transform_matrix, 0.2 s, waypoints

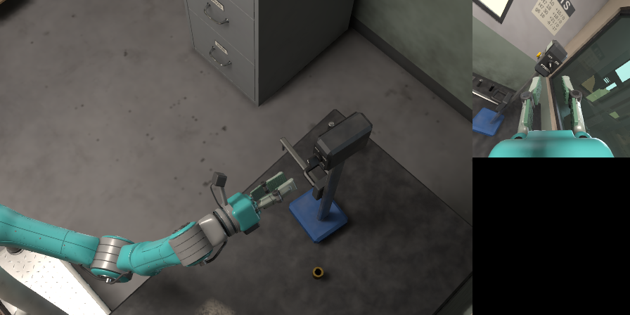R 889 -592 548, 99 -17 0, -12 -70 71, 38. Camera 503 -908 1841, 25 31 -92, 72 -69 -3
matrix: 0.119 -0.119 0.986 0.889 0.697 -0.697 -0.168 -0.592 0.707 0.707 0.000 0.548; gripper: 0.038

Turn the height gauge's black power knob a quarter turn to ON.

matrix: 0.120 -0.120 0.986 0.906 0.697 -0.697 -0.169 -0.593 0.707 0.707 0.000 0.549; gripper: 0.032
